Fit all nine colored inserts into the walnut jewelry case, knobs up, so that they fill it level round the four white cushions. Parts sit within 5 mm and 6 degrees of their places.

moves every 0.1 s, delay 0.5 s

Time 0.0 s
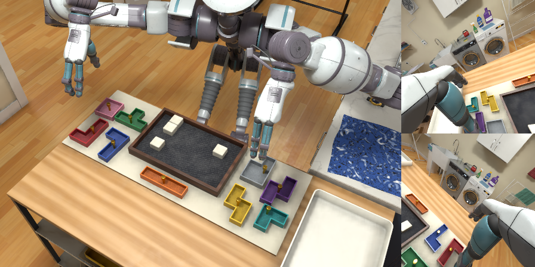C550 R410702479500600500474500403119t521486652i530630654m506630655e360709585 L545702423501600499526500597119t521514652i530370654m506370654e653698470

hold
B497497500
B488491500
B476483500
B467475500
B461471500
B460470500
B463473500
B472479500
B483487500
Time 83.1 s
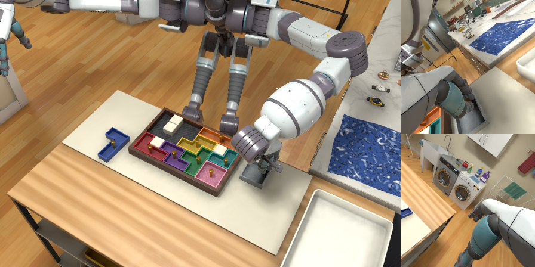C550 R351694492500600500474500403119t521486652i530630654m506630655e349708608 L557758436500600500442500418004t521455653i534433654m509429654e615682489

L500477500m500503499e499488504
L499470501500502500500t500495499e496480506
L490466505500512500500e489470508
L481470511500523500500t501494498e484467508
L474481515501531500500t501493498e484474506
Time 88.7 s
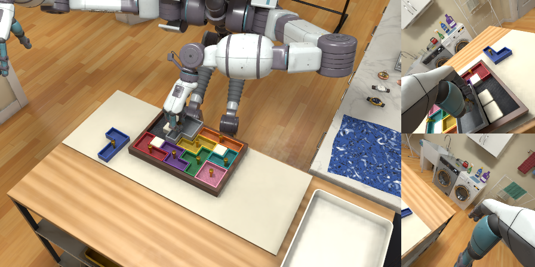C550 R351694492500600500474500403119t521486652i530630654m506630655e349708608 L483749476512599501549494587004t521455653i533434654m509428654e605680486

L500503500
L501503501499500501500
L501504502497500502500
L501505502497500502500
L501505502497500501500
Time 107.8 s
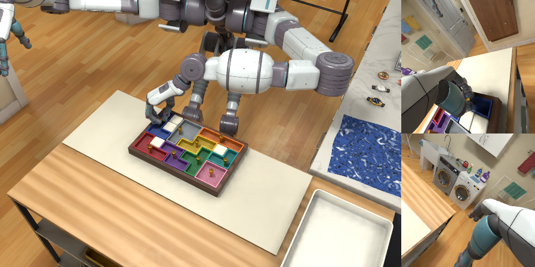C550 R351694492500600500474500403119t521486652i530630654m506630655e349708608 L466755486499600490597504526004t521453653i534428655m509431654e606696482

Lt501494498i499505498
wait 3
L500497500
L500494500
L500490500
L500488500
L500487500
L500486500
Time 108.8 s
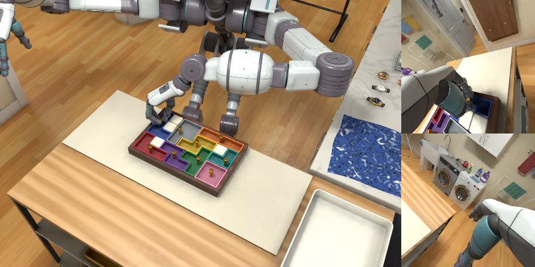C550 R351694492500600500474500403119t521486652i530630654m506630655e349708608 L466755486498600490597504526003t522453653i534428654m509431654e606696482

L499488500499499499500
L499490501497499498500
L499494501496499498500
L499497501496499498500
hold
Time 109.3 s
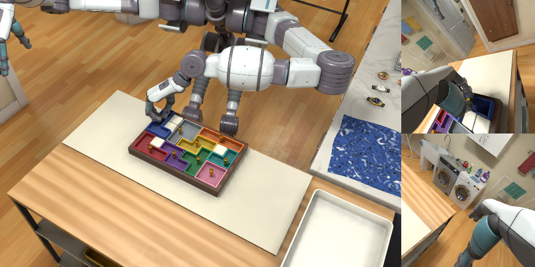C550 R351694492500600500474500403119t521486652i530630654m506630655e349708608 L466750486499600490597504526003t522453653i534428654m509431654e606694482

hold
hold
L501501500501499501500
L501503500503499503500
L501505499503500503500
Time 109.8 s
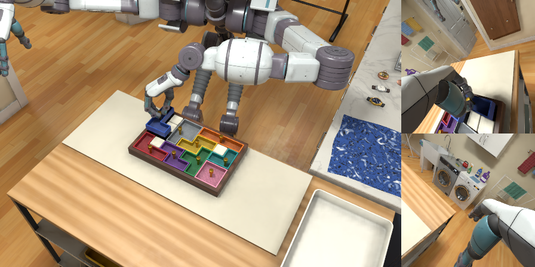C550 R351694492500600500474500403119t521486652i530630654m506630655e349708608 L466746486501599485596503527003t522453653i534428654m509431654e604690483

L501505499
L500504500
L499505501
L500506500
L500506500e499500500
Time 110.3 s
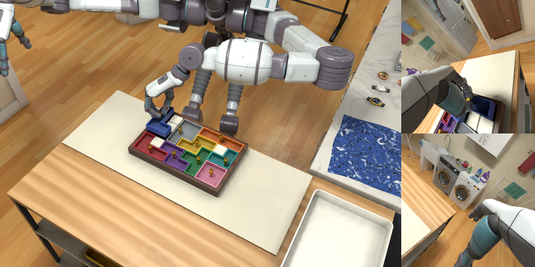C550 R351694492500600500474500403119t521486652i530630654m506630655e349708608 L466747487500599487596504528003t522453653i534428654m509431654e605691483

L500505500e501499500
L500505500
L500505500
L500506500
L500505500
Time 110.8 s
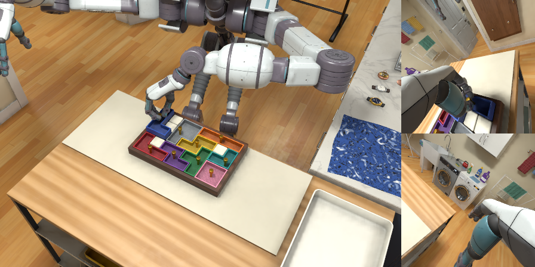C550 R351694492500600500474500403119t521486652i530630654m506630655e349708608 L466749486499599488596504528003t522453653i534428654m509431654e606693482

L500505500
L500505500
L500506500
L500505500
hold
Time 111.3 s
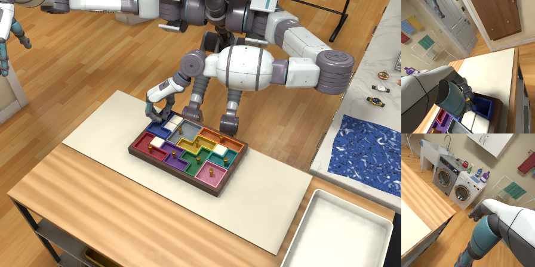C550 R351694492500600500474500403119t521486652i530630654m506630655e349708608 L466752486499599488596505528003t522453653i534428654m509431654e606694482

L500500500
hold
hold
hold
hold
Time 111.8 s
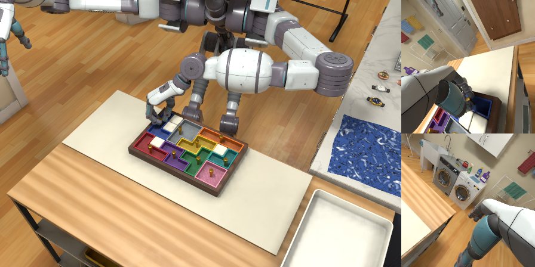C550 R351694492500600500474500403119t521486652i530630654m506630655e349708608 L466755486499599488596505528003t522453653i534429654m509431654e605696482

hold
Lt501495499i499504499
L500499500t501498500i499501500m500501500
L500498500t500501500i500499500m500499500
L500497500
L500496500m500499500
L500493501t500501500i500499500m500499500
L500490501501500500500t500502500i500497500m500497500
L500487500502500500500t500507500i500493500m500493500
L500483499503500500500t500510500i500491500m500490500
L500479499503500499500t500512500i500489500m500488500
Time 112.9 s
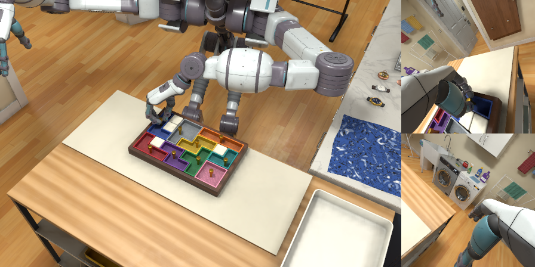C550 R351694492500600500474500403119t521486652i530630654m506630655e349708608 L466754486499599488596505528007t522455653i534427654m509429654e606696482

L500474501504500499500t500512500i499489500m500488500
L501469504505500500500t500512500i499489500m500489500e501486504
L504467510505500500500t500512500i500489500m500489500e504483506
L508467518504500499500t500512500i500489500m500489500
L511471525503500499500t500511500i500489500m500489500
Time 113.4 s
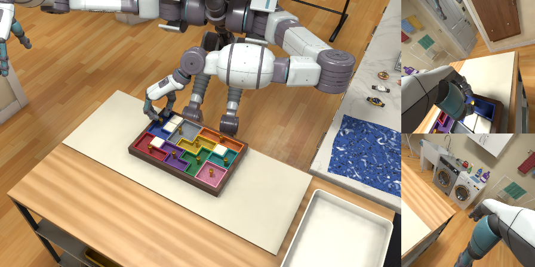C550 R351694492500600500474500403119t521486652i530630654m506630655e349708608 L466748487499600491596504528023t522463653i534419654m509421654e606693482

L512476530t500511500i500489500m500489500
L514481533501500500500t500511500i500489500m500489500e509484509
L514484533t500511500i500489500m500489500
L512486530t500509500m500492500
L510490526i500497500
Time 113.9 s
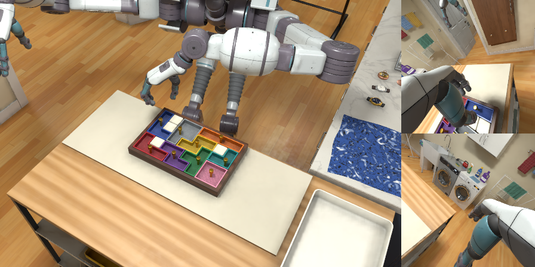C550 R351694492500600500474500403119t521486652i530630654m506630655e349708608 L468731493500600499596500528060t521482653i534401654m509402654e607686485

L509491521
L507493517e504491505
L505495512
L503496508
L502499504
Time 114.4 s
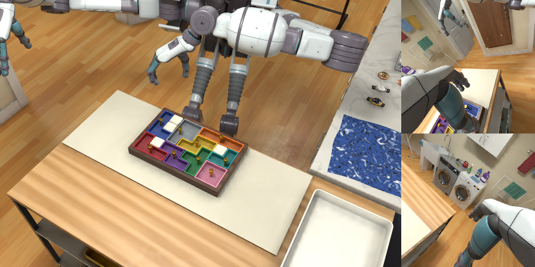C550 R351694492500600500474500403119t521486652i530630654m506630655e349708608 L475722509500600499596501528091t521497653i534385655m509386654e612679489

hold
hold
hold
hold
hold
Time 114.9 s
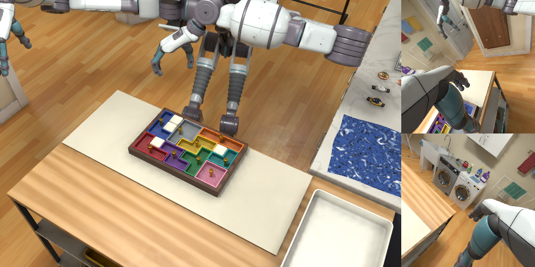C550 R351694492500600500474500403119t521486652i530630654m506630655e349708608 L478719516500600499596500528093t521499653i534385655m509386654e614675491

hold
hold
hold
hold
hold
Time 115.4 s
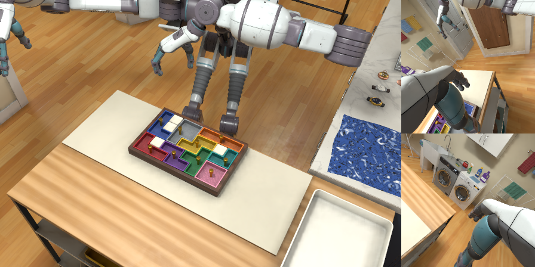C550 R351694492500600500474500403119t521486652i530630654m506630655e349708608 L478719517500600500596500528093t521499653i534385655m509386654e614675491

hold
hold
hold
hold
hold
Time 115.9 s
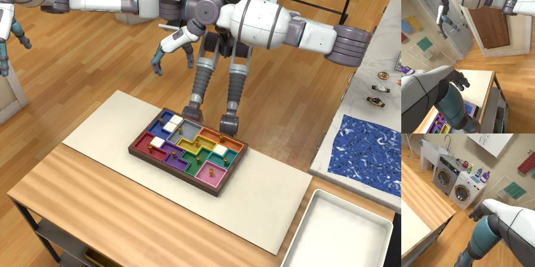C550 R351694492500600500474500403119t521486652i530630654m506630655e349708608 L478719517500600500596500528093t521499653i534385655m509386654e614675491

done
